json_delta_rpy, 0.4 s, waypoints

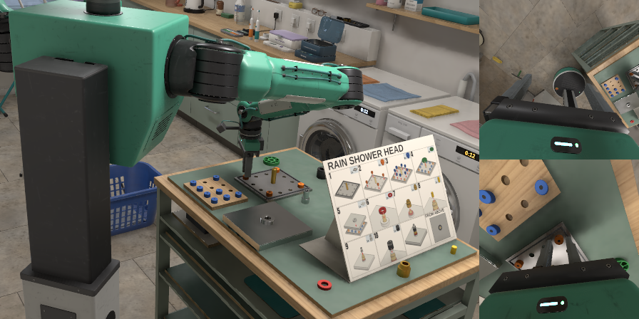R 567 -224 49, 0 0 -100, 90 43 0, 27. L 610 294 406, 0 0 -100, 0 -100 0, 110. Base. Camera -1070 -595 837, 89 22 -41, 27 -96 7

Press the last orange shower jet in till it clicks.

{"right": {"position": {"x": 0.0, "y": 0.3, "z": -2.9}, "grip": 0.08}, "left": {"position": {"x": 0.0, "y": -0.1, "z": 0.0}, "rotation": {"roll": 0.1, "pitch": 0.0, "yaw": 0.0}}}
